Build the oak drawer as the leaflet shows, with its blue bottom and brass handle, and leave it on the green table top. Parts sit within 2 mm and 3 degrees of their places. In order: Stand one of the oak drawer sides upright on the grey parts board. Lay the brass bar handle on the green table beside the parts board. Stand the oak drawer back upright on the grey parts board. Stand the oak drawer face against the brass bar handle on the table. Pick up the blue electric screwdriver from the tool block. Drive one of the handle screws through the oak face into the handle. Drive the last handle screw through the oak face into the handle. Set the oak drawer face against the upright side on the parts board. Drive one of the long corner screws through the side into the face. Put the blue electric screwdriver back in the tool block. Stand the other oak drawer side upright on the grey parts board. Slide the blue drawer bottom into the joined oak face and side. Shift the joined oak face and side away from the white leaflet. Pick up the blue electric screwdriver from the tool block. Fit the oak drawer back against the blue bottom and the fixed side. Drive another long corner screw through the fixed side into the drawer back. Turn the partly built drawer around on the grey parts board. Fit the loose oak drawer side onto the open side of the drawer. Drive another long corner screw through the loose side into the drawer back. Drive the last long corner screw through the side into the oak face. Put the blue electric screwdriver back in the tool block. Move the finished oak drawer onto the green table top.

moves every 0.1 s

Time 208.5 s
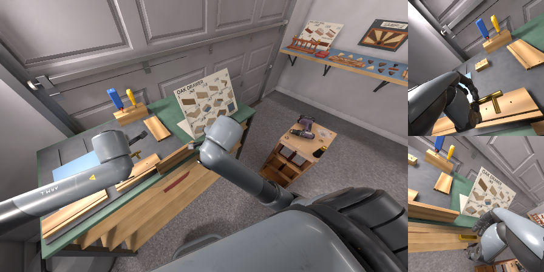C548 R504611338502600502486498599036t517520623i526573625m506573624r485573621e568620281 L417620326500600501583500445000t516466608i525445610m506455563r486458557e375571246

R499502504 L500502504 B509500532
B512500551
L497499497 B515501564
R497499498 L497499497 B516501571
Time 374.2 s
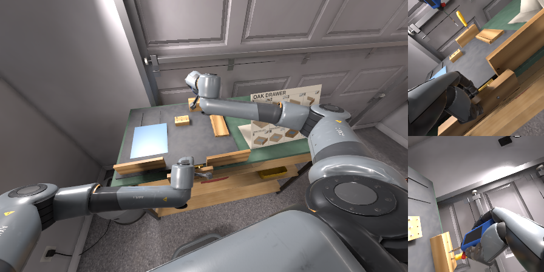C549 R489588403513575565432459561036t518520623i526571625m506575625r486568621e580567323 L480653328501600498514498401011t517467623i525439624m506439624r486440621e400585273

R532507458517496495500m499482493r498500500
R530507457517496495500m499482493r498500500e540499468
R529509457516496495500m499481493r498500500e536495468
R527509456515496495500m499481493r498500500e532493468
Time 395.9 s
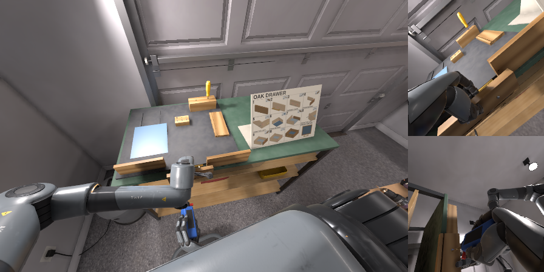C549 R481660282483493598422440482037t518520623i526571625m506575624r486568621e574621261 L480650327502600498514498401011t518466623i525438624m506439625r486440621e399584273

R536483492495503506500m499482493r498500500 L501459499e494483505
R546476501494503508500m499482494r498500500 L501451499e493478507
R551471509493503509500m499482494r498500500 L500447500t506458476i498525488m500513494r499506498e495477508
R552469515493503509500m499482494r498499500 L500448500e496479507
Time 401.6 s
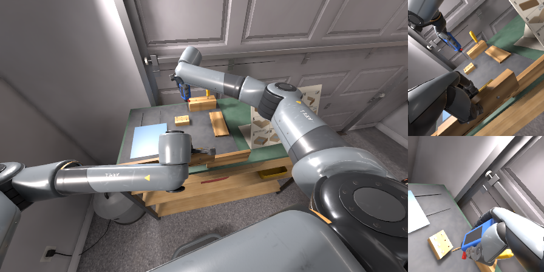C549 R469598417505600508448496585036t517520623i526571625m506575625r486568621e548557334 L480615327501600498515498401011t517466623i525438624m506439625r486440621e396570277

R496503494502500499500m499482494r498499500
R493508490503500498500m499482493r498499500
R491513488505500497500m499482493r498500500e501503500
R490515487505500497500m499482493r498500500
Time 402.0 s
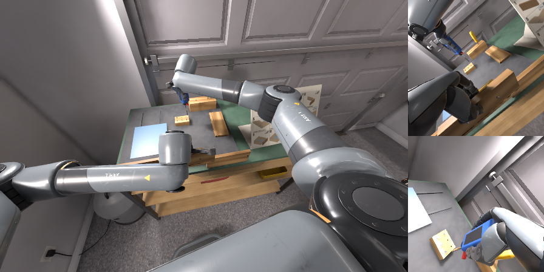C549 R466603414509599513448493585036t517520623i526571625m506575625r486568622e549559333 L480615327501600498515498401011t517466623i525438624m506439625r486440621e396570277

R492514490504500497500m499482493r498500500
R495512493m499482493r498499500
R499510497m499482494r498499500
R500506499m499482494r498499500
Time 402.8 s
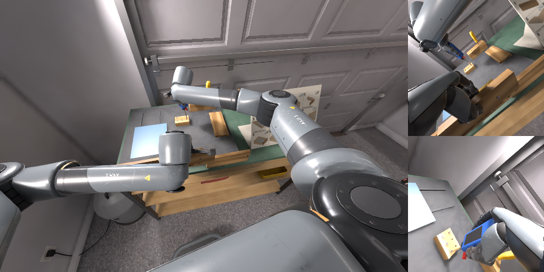C549 R464609412511598516448492585036t517520623i526571625m506575625r486568622e548562333 L480615327501600498515498401011t517466623i525438624m506439625r486440621e396570278

R499502499m499482494r498499500
R500502499m499482494r498499500
R502501498m499482494r498499500
R503501499m499482494r498499500
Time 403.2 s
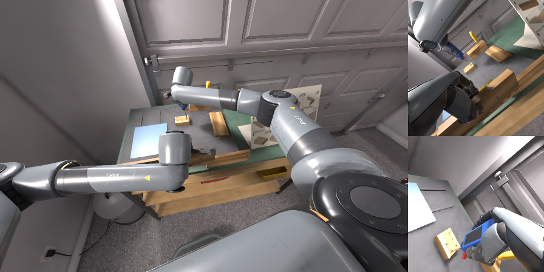C549 R465609411511598517448491585036t516520623i526571625m506575625r486568622e548562333 L480615327501600498515498401011t517466623i525438624m506439625r486440621e396570278

R503501500t507544483m499482494r498499500
R502501501m499482494r498499499
R501501502m499482493r498500499
R500502502m499482493r498500500
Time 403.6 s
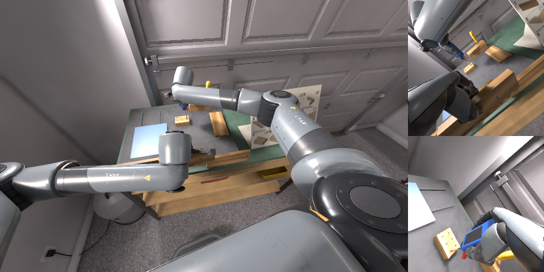C549 R465609412511598517448491585036t517520623i526571625m506575625r486568621e549562333 L480615327501600498515498401011t517466623i525438624m506439625r486440621e396570278

R499502502m499482493r498500500
R498501501m499482494r498499500
R499501499m499482494r498499500
Rm499482494r498499500
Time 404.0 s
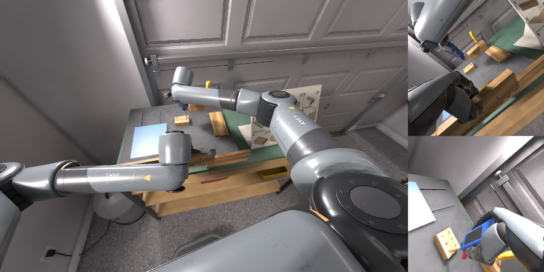C549 R465610412511598516448492585036t517520623i526571625m506575625r486568621e548562333 L480615327501600498515498401011t517466623i525438624m506439625r486440621e396570277

R500499498m499482493r498499500
Ri498471489m499482493r498500500
Rm499482493r498500500
Rm499482493r498500500
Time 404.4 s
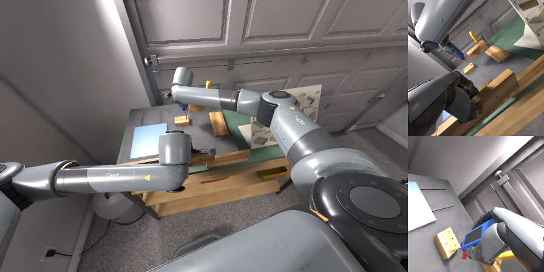C549 R465610412511598516448492585036t517520623i526571625m506575625r486568621e548563333 L480615327501600498515498401011t517466623i525438624m506439625r486440621e396570277

Rm499482493r498499500
Rm499482493r498499500
Rt506544482m499482493r498499500
R500496499m499482493r498500500
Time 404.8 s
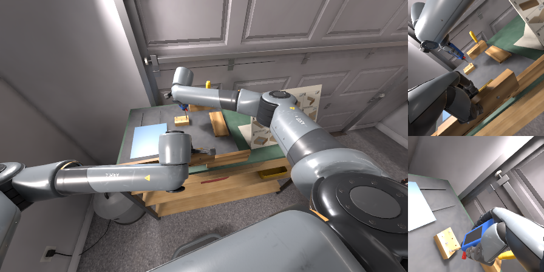C549 R465610412511598516448492585036t517520623i526571625m506575625r486568621e548563333 L480615327501600498515498401011t517466623i525438624m506439625r486440621e396570277

R500492499m499482493r498500500
R500487499m499482493r498500500
R501481499m499482494r498499500
R501474497m499482494r498499500
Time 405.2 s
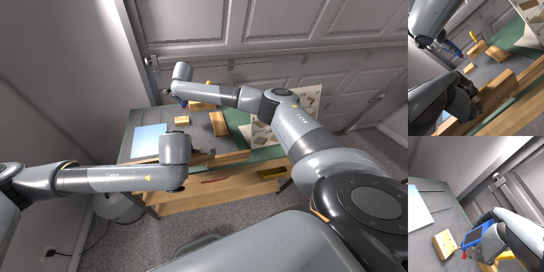C549 R465604412511598516448492585036t517520623i526571625m506575625r486568621e549561333 L480615327501600498515498401011t517466623i525438624m506439625r486440621e396570277

R501467495m499482493r498499500
R501461491m499482493r498500500
R502462490m499482493r498500500e505482502
R501470492m499482493r498500500e505484500 Lt505459478r499507497
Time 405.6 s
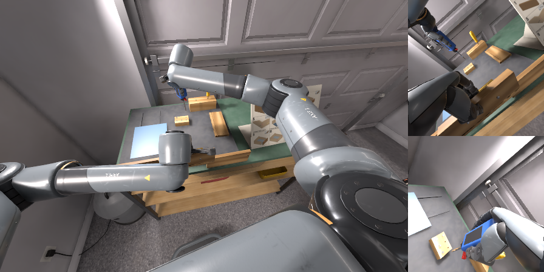C549 R465590409511598517448491585036t517520623i526571625m506575625r486568621e551555334 L480615327501600498515498401011t517466623i525438624m506439625r486440621e396570277

R501481495m499482493r498499500
R500491497m499482494r498499500
R500497499m499482494r498499500 Lm500514493r499506498
Rm499482493r498500500
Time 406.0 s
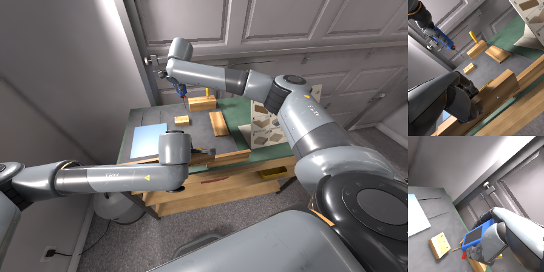C549 R466587408511598516448492585036t517520623i526571625m506575625r486568621e552552334 L480615327501600498515498401011t517466623i525438624m506439625r486440621e396570277

Rm499482493r498500500
Rm499482493r498500500
Rm499482493r498499500
R501498499m499482493r498499500
Rm499482494r498499500
Rm499482493r498500500
Rm499482493r498500500
Rm499482493r498500500
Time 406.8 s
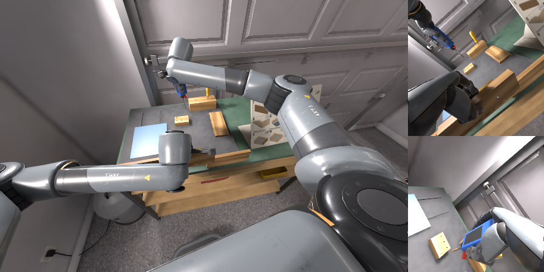C549 R466587408511598516448492585036t517520623i526571625m506575625r486568622e552552334 L480615327501600498515498401011t517466623i525438624m506439625r486440621e396570277

Rm499482494r498499500
R501500500m499482494r498499500
R502503502499500501500m499482493r498499500
R503507506498500501500m499482493r498500500
R505510508498500501500m499482493r498500500
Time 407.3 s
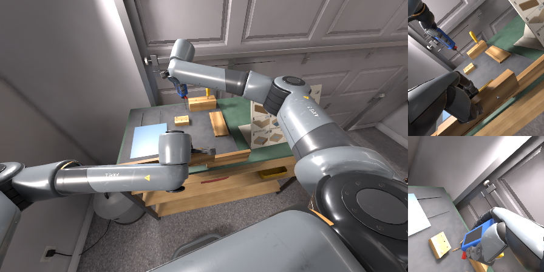C549 R467589410510598514448493585036t517520623i526571625m506575625r486568622e551553334 L480614327501600498515498401011t517466623i525438624m506439625r486440621e396570277

R506513510497500502500m499482493r498500500
R506514512497500502500m499482494r498499500
R506513512497500502500m499482494r498499500
R506511510498500502500m499482494r498499500
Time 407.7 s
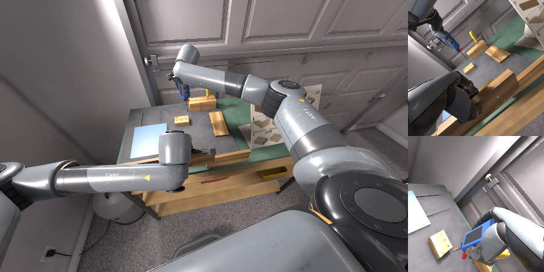C549 R469596415507599510448496585036t517520623i526571625m506575625r486568622e550555334 L480615327501600498515498401011t517466623i525438624m506439625r486440621e396570277

R504508507m499482493r498500500
R502504504499500501500m499482493r498500500
R501501502m499482493r498500500
Rm499482494r498499499
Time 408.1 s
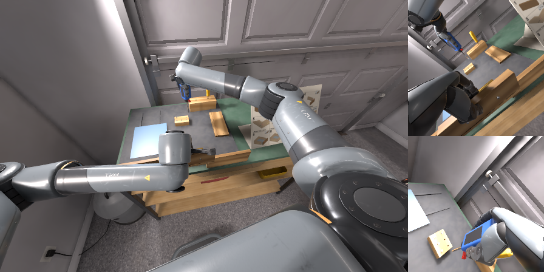C549 R470598417506600508448496585036t517520623i526571625m506575625r486568622e549557334 L480615327501600498515498401011t517466623i525438624m506439625r486440621e396570277

Rm499482494r498499499
Rm499482494r498500500
Rm499482493r498500500
Rm499482493r498500500
Rm499482494r498499500 Lt507459478r499507497
Rm499482494r498499500
Rm499482494r498499500
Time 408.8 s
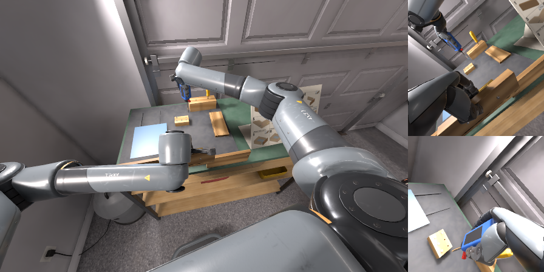C549 R470598417506599508448496585036t517520623i526571625m506575625r486568621e549557334 L480615327501600498515498401011t517466623i525438624m506439624r486440621e396570277

Rm499482493r498500500 Lr499506498
R498500496501500499500m499482493r498500500
R495504493502500499500m499482493r498500500
R490509489504500498500m499482494r498499500
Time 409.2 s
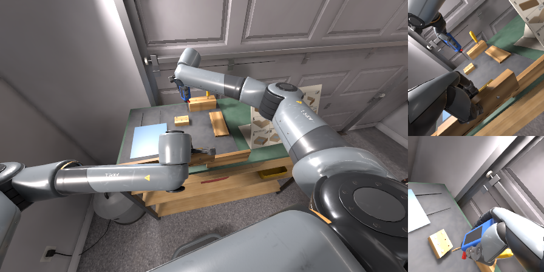C549 R469599416507599509448495585036t517520623i526571625m506575625r486568621e549557334 L480615327501600498515498401011t517466623i525438624m506439624r486440621e396570277

R487512486505500497500m499482494r498499500
R487514486504500497500m499482493r498499500
R490513489503500497500m499482493r498500500
R494512493502500498500m499482493r498500500
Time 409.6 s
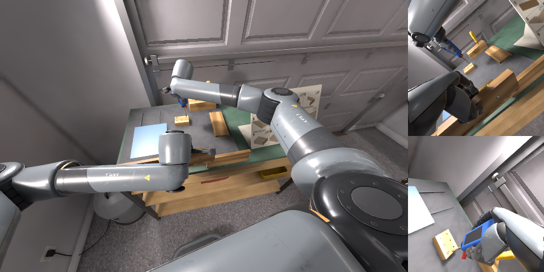C549 R464605411511598515448493585036t517520623i526571625m506575625r486568621e548561333 L480615327501600498515498401011t517466623i525438624m506439624r486440621e396570277

R498509497m499482494r498500500
R501507499m499482494r498499500
R501505499m499482493r498499500
R500503499m499482493r498499500e499497501
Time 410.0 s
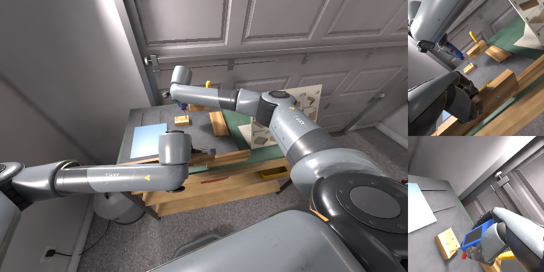C549 R464609411512598516448492585036t517520623i526571625m506575625r486568621e548563333 L480615327501600498515498401011t517466623i525438624m506439624r486440621e396570277

R499501500m499482493r498500500e499497500
R499501500m499482494r498500500
Rm499482494r498500500
R500501499m499482494r498499500
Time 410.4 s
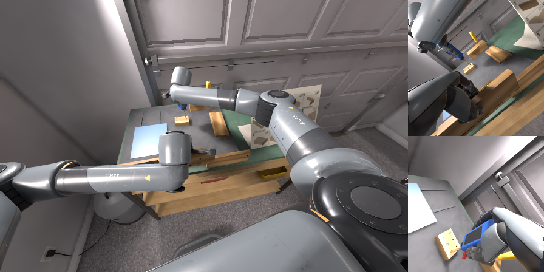C549 R463610411512598516448492585036t517520623i526571625m506575625r486568621e547562333 L480615327501600498515498401011t517466623i525438624m506439624r486440621e396570278

R500501498m499482494r498499500
R501501497m499482494r498499500
R502501498m499482494r498500500
R502501500m499482494r498500500
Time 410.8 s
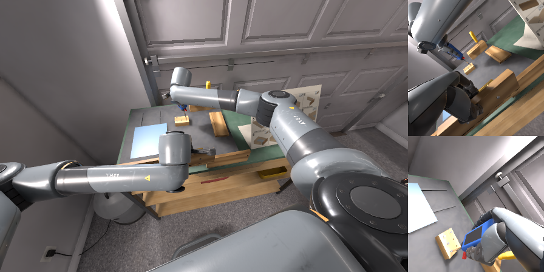C549 R464610410512598517448492585036t517520623i526571625m506575625r486568621e548562333 L480615327501600498515498401011t517466623i525438624m506439624r486440621e396570278

R502501501m499482494r498500500
R502501502m499482494r498499500
R500501502m499482494r498499500
Rm499482494r498499500
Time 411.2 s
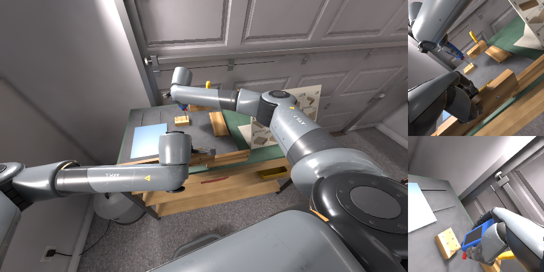C549 R464610411512598516448492585036t517520623i526571625m506575625r486568621e548562333 L480615327501600498515498401011t517466623i525438624m506439624r486440621e396570278

R499501500m499482494r498500500
Rm499482494r498500500
R500501499m499482494r498499500
R500501499m499482494r498499500
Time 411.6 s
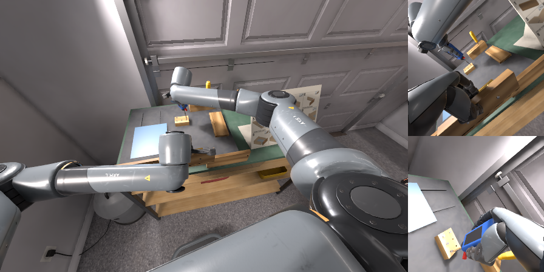C549 R464610411512598516448492585036t516520623i526571625m506575625r486568621e548562333 L480615327501600498515498401011t517466623i525438624m506439624r486440621e396570278

Rm499482494r498499500
Rt507544482m499482493r498499500
Rm499482493r498499500
Rm499482494r498500500
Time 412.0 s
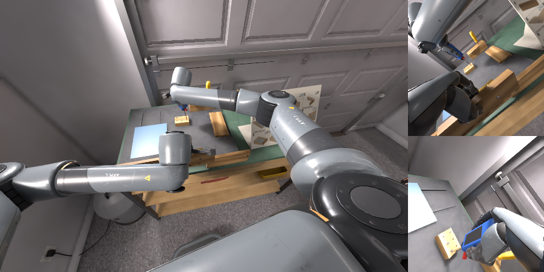C549 R464610411512598516448492585036t516520623i526571625m506575624r486568621e548562333 L480615327501600498515498401011t517466623i525438624m506439624r486440621e396570278

R500502500m499482494r498500500
R500503500m499482494r498499500
Rm499482494r498499500
Rt508544482m499482494r498499500
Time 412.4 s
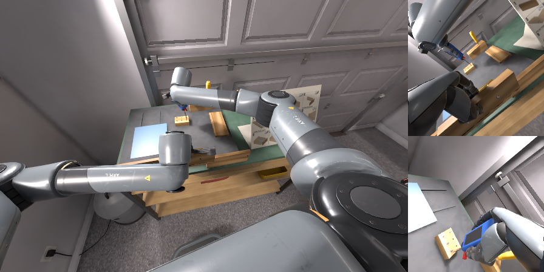C549 R464610411512598517448492585036t516520623i526571625m506575624r486568621e547563333 L480615327501600498515498401011t517466623i525438624m506439624r486440621e396570278

R500503500m499482494r498499500
Rm499482494r498499500
Rm499482494r498500500
R500501500m499482494r498500500
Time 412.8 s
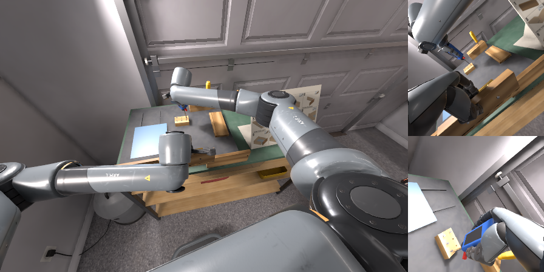C549 R464610411512598517448492585036t517520623i526571625m506575624r486568621e547563333 L480615327501600498515498401011t517466623i525438624m506439624r486440621e396570278

Rm499482494r498500500
Rm499482494r498499500
Rm499482494r498499500
Rm499482494r498499500
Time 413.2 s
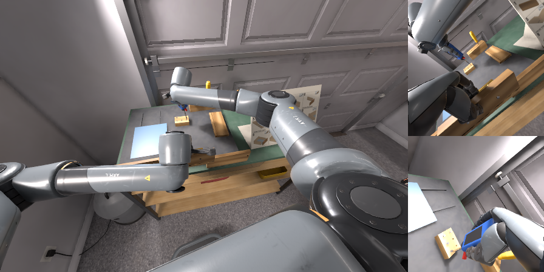C549 R464610411512598516448492585036t517520623i526571625m506575624r486568621e548562333 L480615327501600498515498401011t517466623i525438624m506439624r486440621e396570278

Rm499482494r498500500
R500500500m499482494r498500500
R500499500m499482494r498500500
R500495500m499482494r498499500
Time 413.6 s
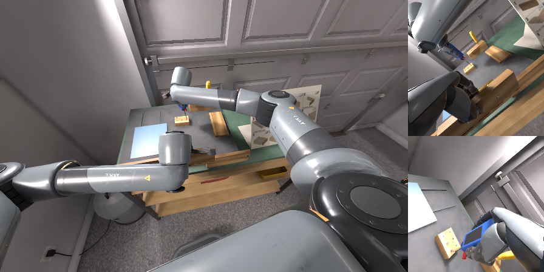C549 R464610411512598516448492585036t517520623i526571625m506575624r486568621e548562333 L480615327501600498515498401011t517466623i525438624m506439624r486440621e396570278

R500489500m499482494r498499500
R499481499m499482494r498500500
R500473497m499482494r498500500
R501466495m499482494r498500500
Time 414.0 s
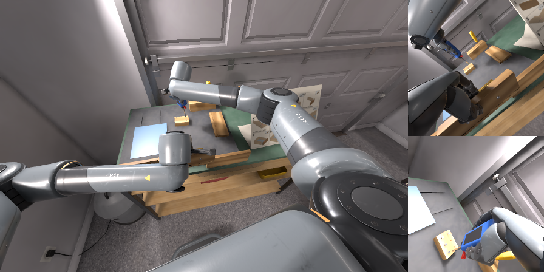C549 R464603410512598516448493585036t518520623i526571625m506575625r486568621e548560333 L480615327501600498515498401011t517466623i525438624m506439624r486440621e396570277

R502460492m499482494r498500500
R501462491t506544482m499482494r498500500e505483501
R501469492m499482494r498500500e504483501
R501480494m499482494r498500500
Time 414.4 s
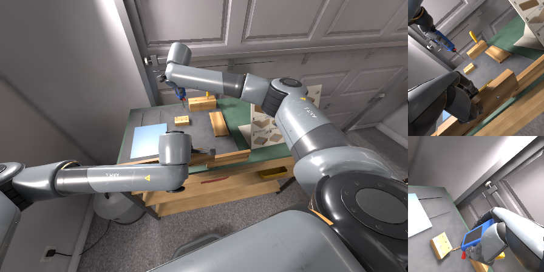C549 R464589407511598516448492585036t518520623i526571625m506575625r486568621e550553334 L480615327501600498514498401011t517466623i525438624m506439624r486440621e396570277

Rm499482494r498500500
Rm499482494r498500500
Rt505544482m499482494r498500500
Rm499482494r498500500
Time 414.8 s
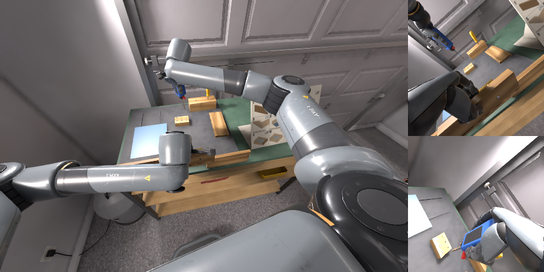C549 R464587407512598516448492585036t518520623i526571625m506575625r486568621e551552334 L480615327501600498515498401011t517466623i525438624m506439624r486440621e396570277

R500499500m499482494r498500500
R501501501m499482493r498500500
R503504504499500501500m499482493r498500500
R505508507498500502500m499482493r498500500 Lt505459478r499506498
